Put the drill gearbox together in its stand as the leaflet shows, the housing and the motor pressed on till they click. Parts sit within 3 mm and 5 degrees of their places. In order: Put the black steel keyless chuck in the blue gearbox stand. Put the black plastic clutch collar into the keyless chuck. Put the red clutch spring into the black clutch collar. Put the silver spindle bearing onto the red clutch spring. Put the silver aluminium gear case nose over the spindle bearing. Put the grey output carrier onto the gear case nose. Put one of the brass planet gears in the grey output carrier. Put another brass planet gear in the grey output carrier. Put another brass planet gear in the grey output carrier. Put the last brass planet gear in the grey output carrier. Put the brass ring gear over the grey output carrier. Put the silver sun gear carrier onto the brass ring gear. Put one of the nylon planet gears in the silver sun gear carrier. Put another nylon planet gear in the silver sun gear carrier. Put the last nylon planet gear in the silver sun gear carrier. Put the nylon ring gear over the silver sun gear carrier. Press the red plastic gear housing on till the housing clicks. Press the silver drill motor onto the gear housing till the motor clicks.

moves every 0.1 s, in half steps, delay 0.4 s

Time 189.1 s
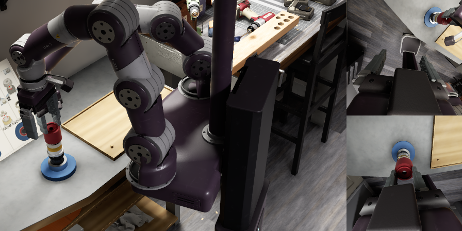C539 R394784572501600500565499576043e449684574 L409733518501600500536500593094e465642495

hold
hold
R502504499
R502510499
R502516499
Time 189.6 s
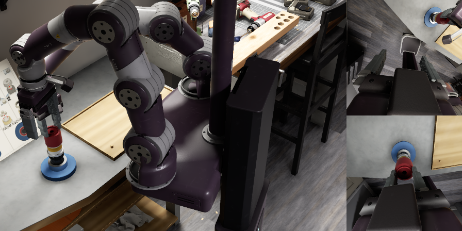C539 R394786572501600500565500576043e449685574 L409733518501600500536500593094e465642495

R502518499
R502520499
R503522501
R503522501
R503518501
R503516501
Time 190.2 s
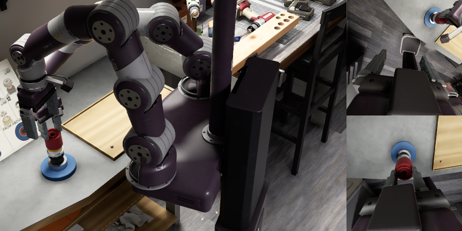C539 R394790572501600500565499576043e447688574 L409733518501600500536500593094e465642495

R503514501
R503514501
R503518501
R503524501
R503526501
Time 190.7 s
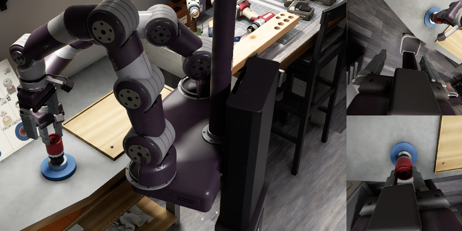C539 R394795572501600500565500576043e446691574 L409733518501600500536500593094e465642495

hold
hold
R504522500
R504516500
R504506500
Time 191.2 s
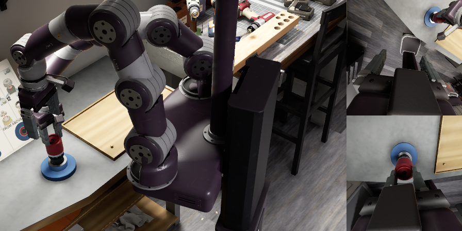C539 R394795572500600500565500576043e446692574 L409733517500600500536500593094e465642495

R504496500
R504492500
R504488500
hold
hold
